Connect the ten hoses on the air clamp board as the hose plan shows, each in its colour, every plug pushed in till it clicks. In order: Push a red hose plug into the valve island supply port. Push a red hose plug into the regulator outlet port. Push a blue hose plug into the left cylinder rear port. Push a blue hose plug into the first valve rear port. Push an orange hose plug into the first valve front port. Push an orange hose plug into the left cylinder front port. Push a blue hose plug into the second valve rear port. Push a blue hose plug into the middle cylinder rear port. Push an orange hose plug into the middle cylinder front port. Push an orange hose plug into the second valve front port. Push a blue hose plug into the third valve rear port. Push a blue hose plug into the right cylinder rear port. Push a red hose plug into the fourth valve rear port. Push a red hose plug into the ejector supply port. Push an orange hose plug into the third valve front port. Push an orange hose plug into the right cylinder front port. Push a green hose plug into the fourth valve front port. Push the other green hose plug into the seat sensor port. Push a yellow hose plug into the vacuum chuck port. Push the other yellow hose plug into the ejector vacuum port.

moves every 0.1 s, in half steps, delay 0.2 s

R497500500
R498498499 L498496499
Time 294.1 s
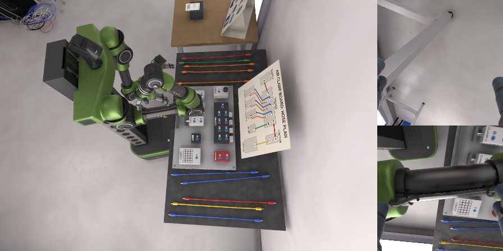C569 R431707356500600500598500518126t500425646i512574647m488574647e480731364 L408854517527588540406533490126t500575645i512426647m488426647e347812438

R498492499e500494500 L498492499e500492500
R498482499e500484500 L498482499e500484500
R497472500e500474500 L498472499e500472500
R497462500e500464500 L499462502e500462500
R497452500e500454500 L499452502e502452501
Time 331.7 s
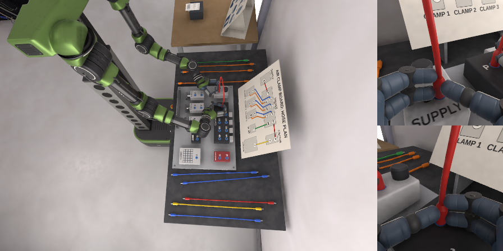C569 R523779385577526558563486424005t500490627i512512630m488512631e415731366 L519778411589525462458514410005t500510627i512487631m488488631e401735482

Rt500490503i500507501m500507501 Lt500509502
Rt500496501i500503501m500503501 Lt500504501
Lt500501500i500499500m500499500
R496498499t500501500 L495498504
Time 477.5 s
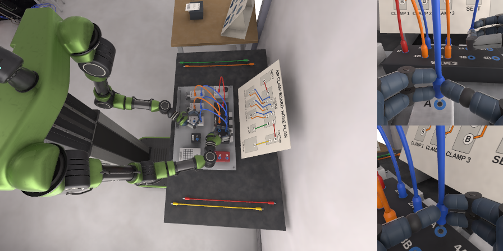C569 R526774345572523566569488429004t500492628i512512631m488513632e419730276 L488775361597525504501511401004t500509627i512488631m488488632e353727381

R498512499 L498512499
R498510499 L498512499
R498512499 L498512499
R498512499 L498512499
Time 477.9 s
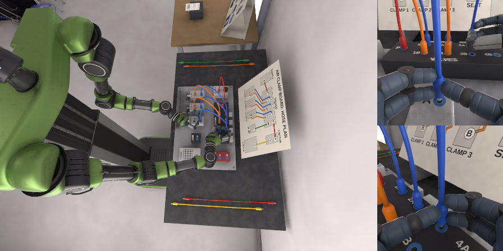C569 R526776345572523566569488429004t500492628i512512631m488513632e420730276 L488777361597525504501511401004t500509627i512488631m488488632e354728381

R498514499t500508495i500492495 L497514500i500509495
R497516500t500509494i500491494m500489493 L497516500t500491495i500510495m500511494
R497518500t500510493i500490494m500488492 L498516499t500490494i500511494m500512493
R497520500t500511493i500489494 L498518499t500489493
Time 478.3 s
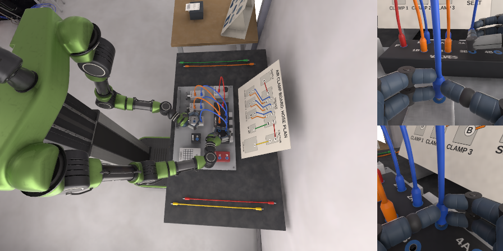C569 R526777345572523566569488429004t500492627i512512631m488513632e421729277 L488778361597525504501511401004t500509627i512488631m488488632e355728381

R498522499 L498520499
R498524499 L499522502
R498522499 L500520500
L499516502
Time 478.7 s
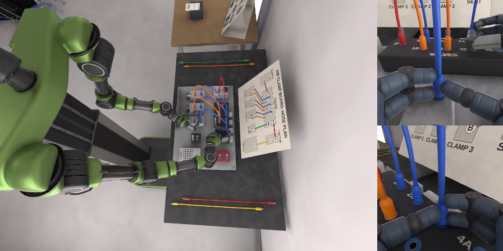C569 R526779345572522566569488429004t500492627i512512631m488513632e422729277 L487780361597525504501511401004t500509627i512487631m488487632e356728381

hold
hold
R498506499 L500504500
R497496500 L500496500
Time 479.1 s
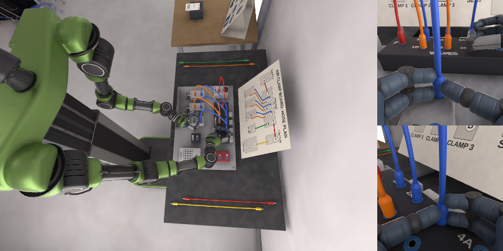C569 R526779345572522566569487429004t500492627i512512631m488513632e422728277 L488780361597524504501511401004t500509627i512487631m488487632e356728381

R497492500 L500494500
hold
L498494499
Rt500510494i500490494m500488493
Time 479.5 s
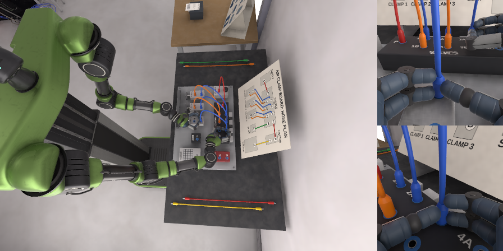C569 R526779345572524566569488429004t500492627i512512631m488513632e421729277 L488780361597526504501511401004t500509627i512487631m488487632e355728381

Rt500511493m500487492 L498494499
hold
R498500499 L498496499
R498510499 L498500499
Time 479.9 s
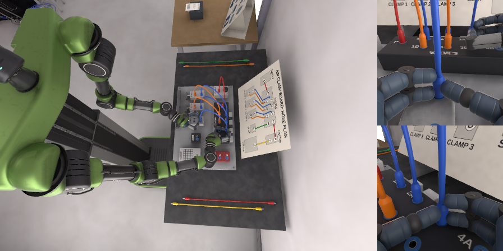C569 R526779345572523566569488429003t500492627i512512631m488513632e421729277 L488780361597526504501510401004t500509627i512488631m488487632e355728381

R498514499 L498504499
hold
R498512499
R498506499 Lt500491494i500510494m500512493
R498504499t500509495i500491494m500489493 Lt500493496i500508495m500510494
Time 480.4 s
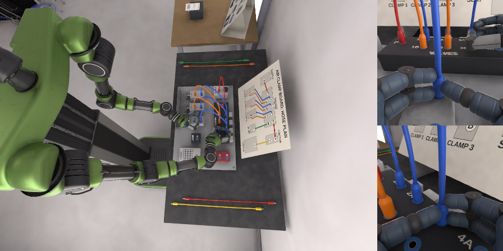C569 R526779345572522566569488429003t500492627i512512631m488513632e422729277 L488780361597525504501511401004t500509627i512488631m488487632e355728381

Rt500500499i500497497m500496496 Lt500500499i500502497m500503496
Rt500490502i500505499m500504498 Lt500509502i500495499m500496498
Rt500487503i500507500m500507499 Lt500512503i500493500m500493499
R497502500t500487503i500508500m500508500 Lt500512502i500493500m500492500
